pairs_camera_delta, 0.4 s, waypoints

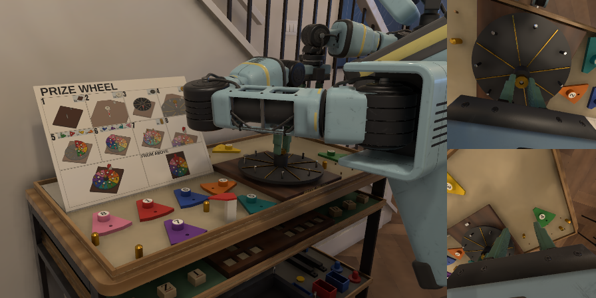R 278 -150 1223, -2 95 30, 91 -11 40, 50. L 162 0 1053, -3 95 30, -75 18 -63, 25. Base. Camera 408, 2 -95 -30

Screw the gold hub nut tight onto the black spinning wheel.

R: position x=+0 y=+0 z=+0 | L: position x=+0 y=+3 z=+1 rotation rx=-0.3 ry=+10.7 rz=+3.4 grip=-13 | base forward=+0 left=+0 turn_left=+0.0
